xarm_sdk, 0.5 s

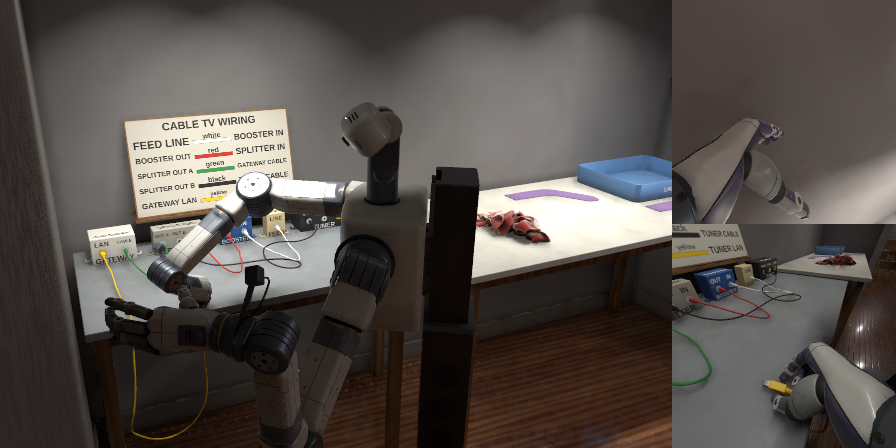R 598 -173 14, 41 -41 -82, -73 -69 -2, 10, tips 15 29 124, 15 64 125, 6 44 75, -10 40 66, -22 39 60. L 369 502 385, 75 -66 1, -66 -75 -9, 96, tips 15 12 123, 21 -106 124, 4 -106 125, -13 -107 122, -28 -104 102. Base. Camera -66 1326 849, 15 -92 -36, -99 -16 0
right.set_servo_cartesian([597.7, -172.5, 14.1, -178.8, -35.3, -47.4])
right.set_gripper_position(91)
right.move_thumb(15.4, 28.9, 124.3)
right.move_index(15.3, 64.5, 125.0)
right.move_middle(6.1, 43.8, 74.6)
right.move_ring(-9.6, 40.5, 66.4)
right.move_little(-21.6, 39.0, 59.9)
left.set_servo_cartesian([369.1, 502.0, 385.4, -82.8, -84.5, -138.6])
left.set_gripper_position(850)
left.move_thumb(15.0, 12.0, 123.1)
left.move_index(21.1, -105.6, 124.2)
left.move_middle(4.0, -106.2, 125.3)
left.move_ring(-12.6, -106.9, 121.5)
left.move_little(-28.2, -104.4, 102.2)
base.move(0.0, 0.0, 0.0)

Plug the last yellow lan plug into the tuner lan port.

right.set_servo_cartesian([598.7, -173.0, 11.1, -178.8, -35.2, -47.4])
right.set_gripper_position(0)
right.move_thumb(14.7, 36.5, 124.5)
right.move_index(15.4, 59.7, 125.3)
right.move_middle(5.7, 43.7, 74.1)
right.move_ring(-9.7, 40.5, 66.6)
right.move_little(-21.0, 38.9, 59.6)
left.set_servo_cartesian([370.1, 501.7, 385.4, -83.3, -84.6, -138.1])
base.move(0.0, -0.1, 0.0)
